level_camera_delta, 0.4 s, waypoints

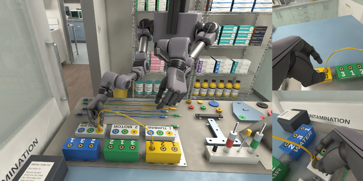R -167 472 541, 29 71 -65, -96 17 -25, 0, tips 12 36 124, 21 57 126, 5 45 63, -12 43 56, -28 40 51. L 86 314 470, -43 90 -4, -18 -4 98, 11, tips 15 -28 124, 22 -65 126, 5 -44 74, -11 -40 66, -27 -37 60. Base. Camera 537, 0 48 88, 100 -1 0

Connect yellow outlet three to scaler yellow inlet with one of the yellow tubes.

R500510502500500500501t504524490i498477488m500500501r500500501l500500500 L500500500500500500501t500501500i500500500m500500500r500500500l500500500 B500500500
